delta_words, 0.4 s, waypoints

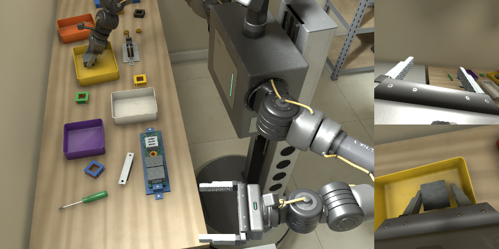R -445 1025 1263, -52 84 -16, -29 0 96, 68. L 31 721 368, -100 7 4, 4 1 100, 110. Base. Camera 1049, -1 76 65, 100 1 0

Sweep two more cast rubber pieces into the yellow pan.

R right 15 up 72 near 28 ccw 6 open 3 L right 0 B500500500
